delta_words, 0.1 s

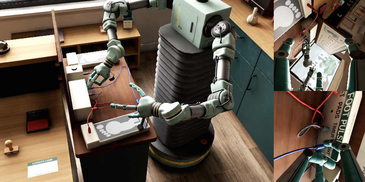R -221 1078 1174, -56 69 -45, -80 -60 8, 32, tips 0 29 102, 19 11 146, -18 10 146. L -24 891 879, -81 28 52, -59 -42 -69, 142, tips 0 82 147, 71 -41 147, -71 -41 147. Base. Camera 1122, 2 68 73, 100 -3 0

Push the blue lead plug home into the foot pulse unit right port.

R right 3 down 1 away 1 close 1t500500500i500500500m500500500 L right 0 tipaway 0
